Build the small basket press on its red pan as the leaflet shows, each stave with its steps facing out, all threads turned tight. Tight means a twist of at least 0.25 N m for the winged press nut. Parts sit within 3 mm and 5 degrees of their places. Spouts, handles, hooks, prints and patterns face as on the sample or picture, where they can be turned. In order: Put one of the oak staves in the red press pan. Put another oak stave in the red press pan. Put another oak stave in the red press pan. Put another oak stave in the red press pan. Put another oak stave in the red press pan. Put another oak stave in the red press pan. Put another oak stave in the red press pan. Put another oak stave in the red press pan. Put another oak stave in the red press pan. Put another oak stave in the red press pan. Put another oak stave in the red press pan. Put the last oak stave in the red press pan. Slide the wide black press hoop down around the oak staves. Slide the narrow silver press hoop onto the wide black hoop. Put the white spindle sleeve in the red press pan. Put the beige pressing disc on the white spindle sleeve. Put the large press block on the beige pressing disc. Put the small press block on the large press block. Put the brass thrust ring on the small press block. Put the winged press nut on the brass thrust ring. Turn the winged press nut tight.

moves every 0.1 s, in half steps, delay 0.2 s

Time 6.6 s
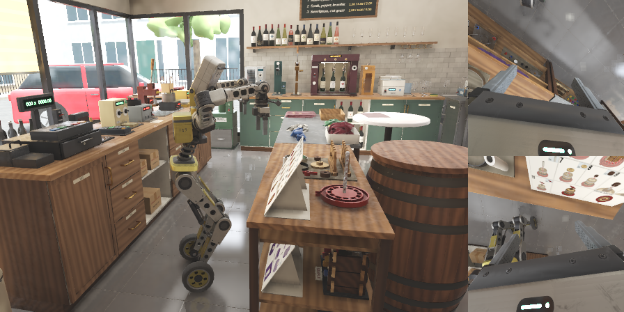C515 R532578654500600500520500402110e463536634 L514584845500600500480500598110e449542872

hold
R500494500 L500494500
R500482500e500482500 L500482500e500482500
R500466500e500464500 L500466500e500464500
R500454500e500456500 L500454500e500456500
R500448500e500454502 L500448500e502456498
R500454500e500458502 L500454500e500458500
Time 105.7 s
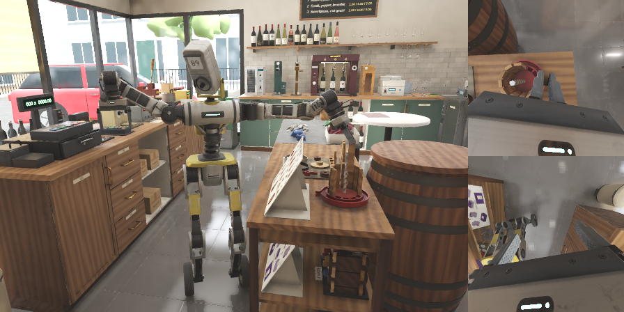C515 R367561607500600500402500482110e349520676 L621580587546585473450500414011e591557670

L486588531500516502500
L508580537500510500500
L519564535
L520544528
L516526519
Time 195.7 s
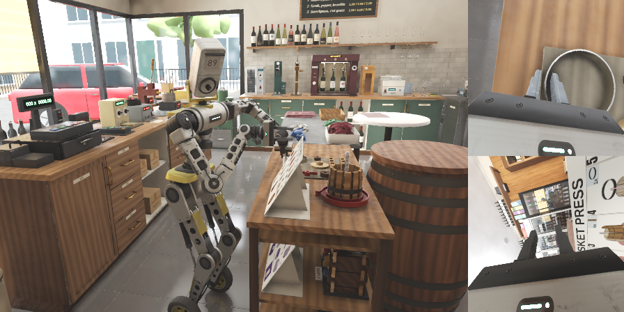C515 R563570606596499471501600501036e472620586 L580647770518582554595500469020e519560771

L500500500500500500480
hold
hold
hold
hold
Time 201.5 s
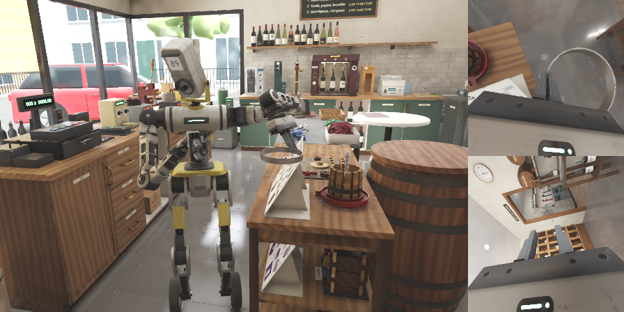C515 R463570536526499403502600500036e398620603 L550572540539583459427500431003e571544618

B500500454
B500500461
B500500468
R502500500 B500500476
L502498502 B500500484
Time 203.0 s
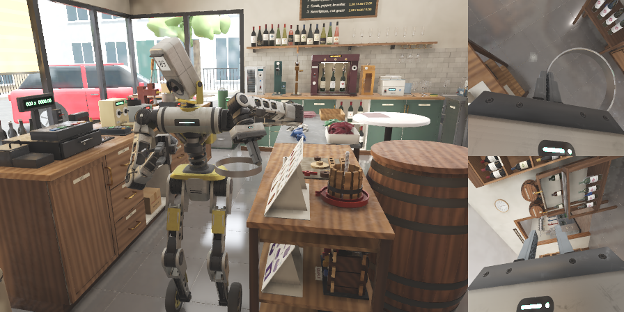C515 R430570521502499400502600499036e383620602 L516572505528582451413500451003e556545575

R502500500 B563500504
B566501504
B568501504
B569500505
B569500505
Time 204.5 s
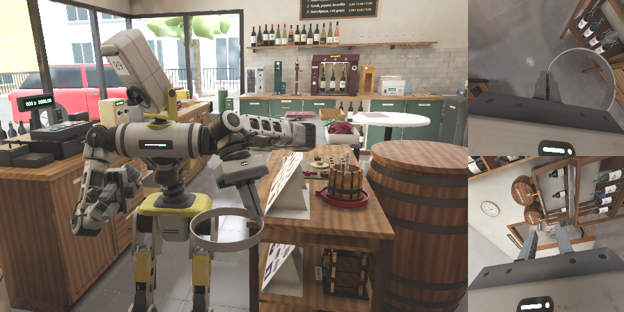C515 R422571420506499400502600499036e372620499 L508572408530583452416500447003e545545481

B515500501
B507500501
B502500502
B501500505
B504500511
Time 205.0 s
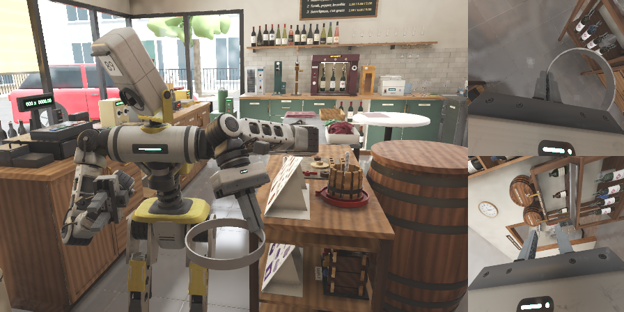C515 R421571409507499400502600499036e370620487 L508572397530583452416500446003e544545470

B507500516
B509500521
B511500525
L502498502 B513500530
R502500500 L502500500500498500500e501492504 B515501534
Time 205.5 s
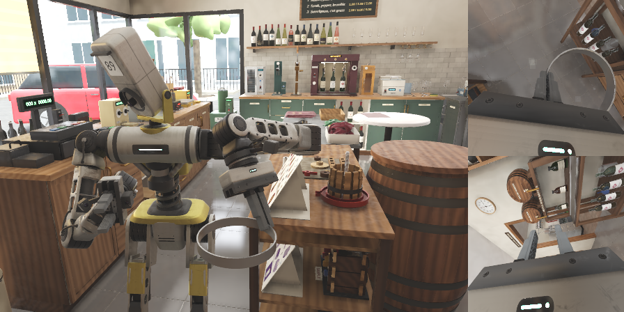C515 R427570406512499401502600499036e373620482 L514572399533583454418500442003e546545473

B516501539
L500498500 B518501543
B519500547
B521501551
R500500500 B523501555
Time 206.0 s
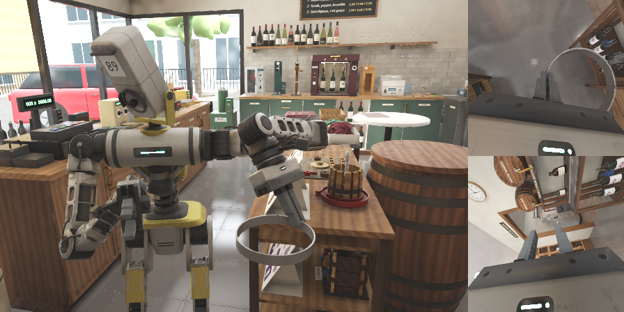C515 R445570399525499403502600500036e380620466 L532572403539583459428500431003e553544481

B525501559
B526501562
L500498502 B527502565
L500498502 B528502568
R502500502 B529502571
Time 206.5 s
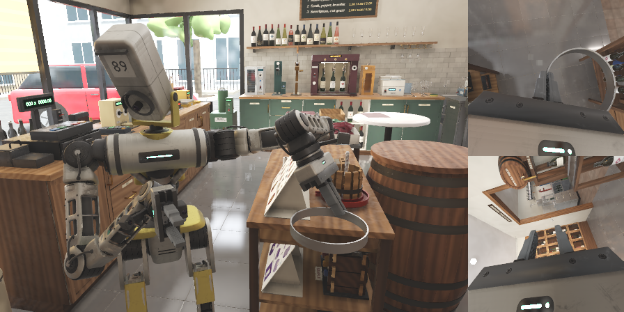C515 R473570391545499411502600500036e396620443 L557572415547583469444500417003e562544495

B530502574
B531503577
B533503579
B534502580
B534502581
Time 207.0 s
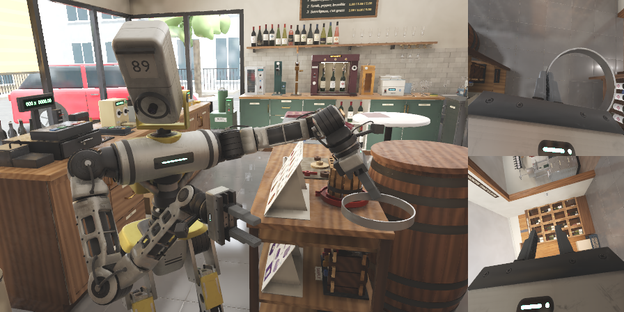C515 R511570392568499427502600500036e423620421 L586572438554583483469500405003e568544516

B534503583
B534503584
L500500502 B535503585
B535503586
B535503586
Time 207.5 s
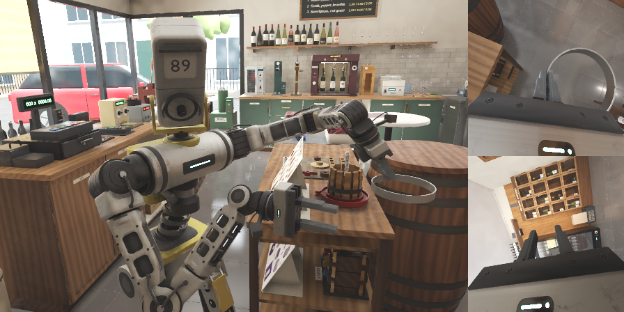C515 R553570405587499452501600501036e460620405 L609572472556583500500500400003e568544541

B535502585
B535502585
B535503585
B535503584
B534503582
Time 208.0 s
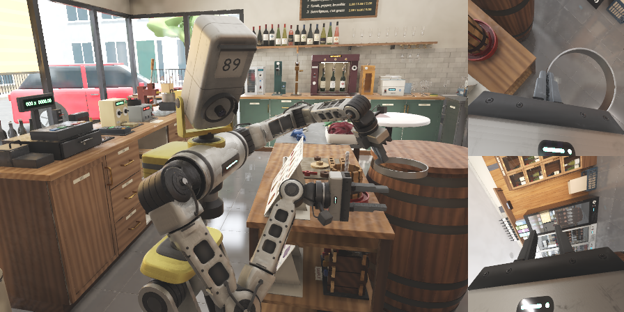C515 R589570431598499482501600501036e501620401 L621572513553583519533500406003e559544565

B533502581
B533502579
B532502577
B531502575
B530502573
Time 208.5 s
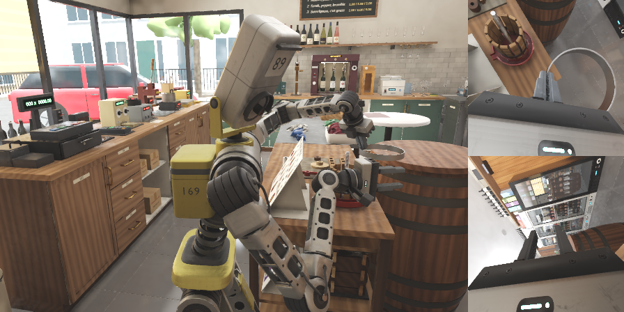C515 R614570467599499514501600502036e540620410 L619572554545583534561500420003e544544584

B529502570
B528502567
B526502564
B525501561
B524501557
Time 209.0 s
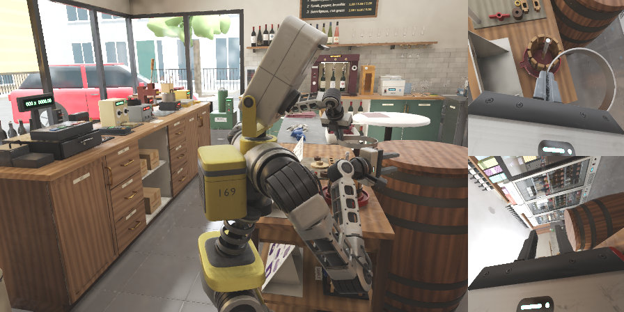C515 R626570503591499541500600502036e570620428 L607572588534583545580500440003e527544596

L502498498 B522501553
B520501550
R500500498 B519501546
B517501541
B515501536
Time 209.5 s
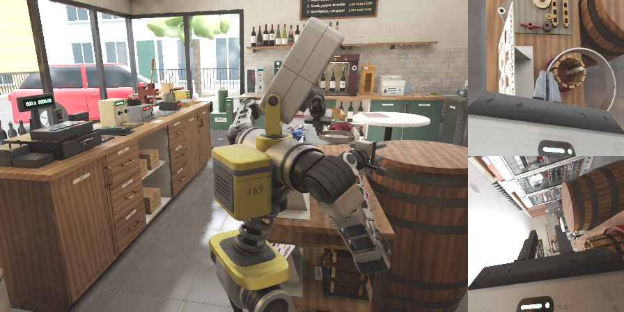C515 R628570532581499559500600502036e590620447 L591572611523583551591500459003e511544602

B513500532
B512500528
L502498500 B510500523
L502498500 B508500519
R500498498 B505500514
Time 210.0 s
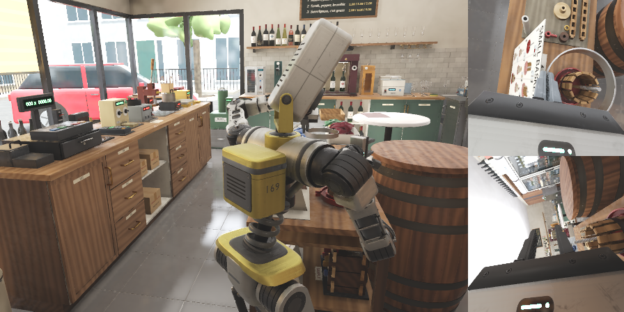C515 R626571551572499570500600502036e600620461 L579572624516583554596500471003e501544604

L502498498 B503500509
hold
hold
hold
hold
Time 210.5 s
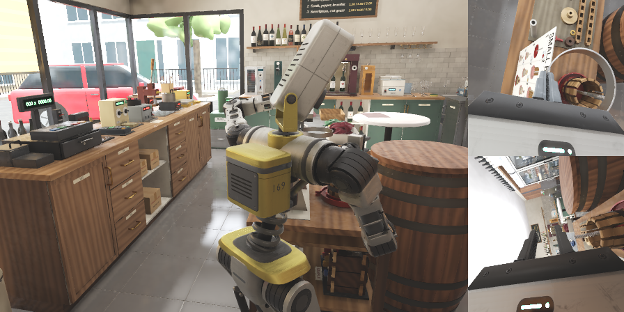C515 R625570557568499573499600502036e603620466 L575572628514583555597500476003e498543605

hold
R502492512 L512482498500502498500
R505488523500500500497 L525466493500506500500
R507508533 L549462488500510500500
R507538542498498500500 L570472483500514500500
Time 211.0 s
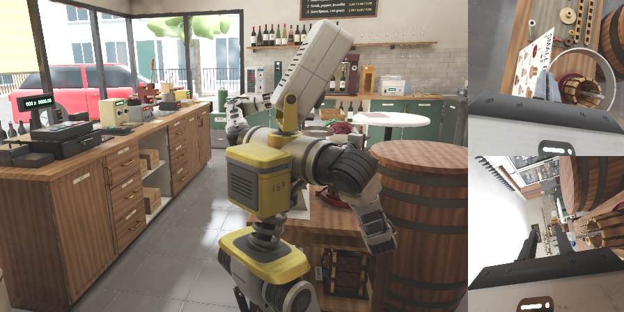C515 R626569558569499573499600502033e603620467 L577570627514583555597500475003e499543605

R508568547 L584496481500518498500
R508590549500498498500 L590524479500520498500
R506604550500498498500 L590556479500518500500
R505608546 L586578480500518500500
R504600540498498500500 L568588484500516498500
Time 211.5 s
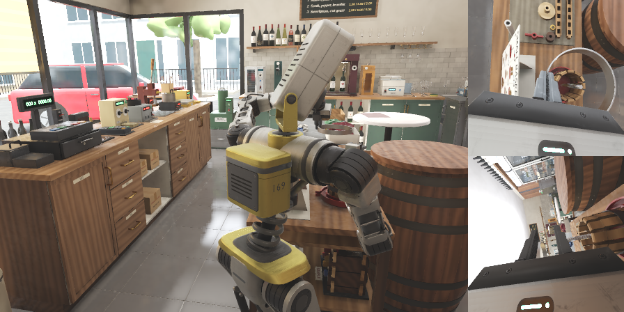C515 R628585571568500574500600501033e600621468 L597569622522583551592501460003e514540603

R501586535 L545586489500510498500e528528498
R500558531 L521578494
R499532525 L505568497500502498500
R499512515 L500564498
L498562500
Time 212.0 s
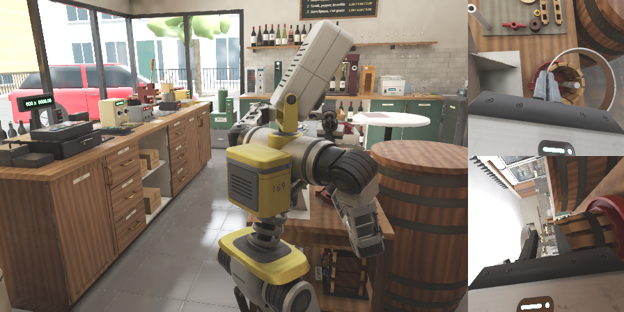C515 R629608581567500574500600500033e594623469 L611592619526583549588501452003e525547602

L500552500
L500540500
L500522498
hold
hold
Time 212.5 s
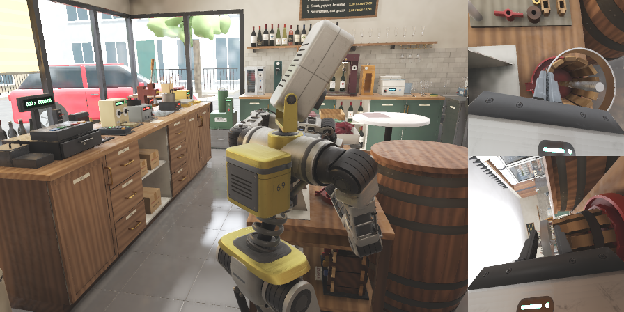C515 R629609582567500574500600500033e594623470 L611606619526583549587501451003e525554603

hold
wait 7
R499498513 L498504500
R497498525498498500500 L498508500
R496498531 L498506500
R497498527
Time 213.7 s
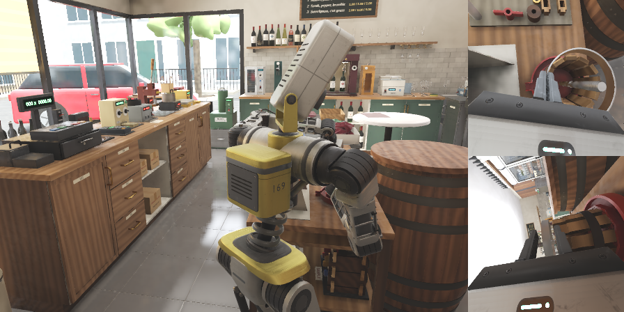C515 R629609583567500574500600500033e594623471 L610607619526583549587501451003e525555603

R499498523
R498500519 L500498500
R499500513
hold
hold
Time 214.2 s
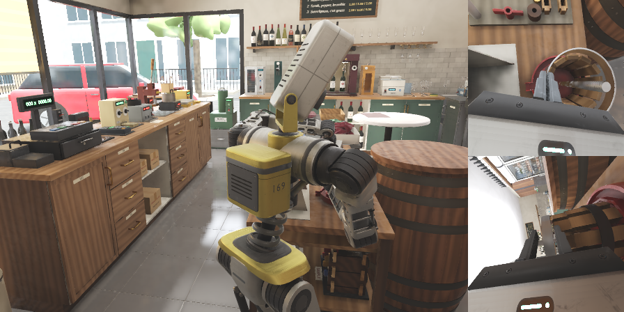C515 R629608590567501575500600499033e593620478 L610608619526583549587501451003e525555603

R500500500500500500468
hold
hold
hold
hold
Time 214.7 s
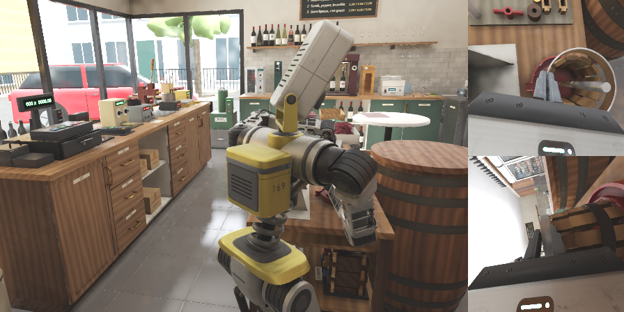C515 R629608590566501575500600499020e593619478 L610608619526583549587501452003e525555603

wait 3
L500498498
hold
hold
L502500498500500500517
hold
hold
L498500500
L498492500
L500478500
